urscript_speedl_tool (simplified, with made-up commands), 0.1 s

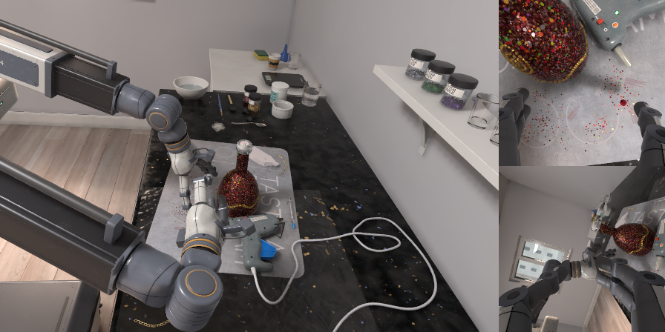R -21 443 549, 2 5 100, 36 93 -5, 34, tips 0 -26 146, 12 25 146, -12 25 146. L -61 617 766, 36 93 6, -28 17 -94, 126, tips 0 76 145, 12 -74 147, -12 -74 147. Camera 690, 6 56 82, 99 -11 0

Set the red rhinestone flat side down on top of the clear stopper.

right: speedl(in_tool([0.000, 0.000, 0.000, 0.00, 0.00, 0.00]), a=5)
right: rq_move(186)
right: set_thumb([0.000, 0.000, 0.000])
right: set_index([0.000, 0.000, 0.000])
right: set_middle([0.000, 0.000, 0.000])
left: speedl(in_tool([-0.018, 0.013, 0.050, 0.00, 0.00, 0.00]), a=5)
left: rq_move(1)
left: set_thumb([0.000, 0.000, 0.000])
left: set_index([0.000, 0.000, 0.000])
left: set_middle([0.000, 0.000, 0.000])
